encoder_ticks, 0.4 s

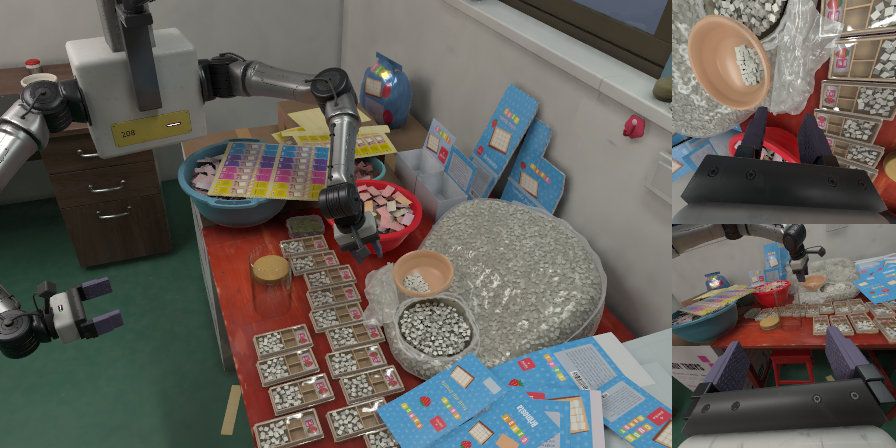R joints 61 47 -72 70 -13 71 -101, 589 -230 190, -2 100 0, 100 2 0, 94. L joints 101 32 -124 71 83 -74 13, 673 346 163, 17 41 -90, -43 -79 -44, 40. Torso joints 247. Base. Camera 1458 -217 998, -68 40 -62, 49 87 4
2741,2586,1223,2842,1903,2852,893,94,3202,2411,632,2851,2989,1210,2194,40,247,0,0,2048

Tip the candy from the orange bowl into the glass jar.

2740,2585,1223,2841,1902,2853,892,94,3117,2338,664,2645,2951,1189,2209,40,248,0,0,2048
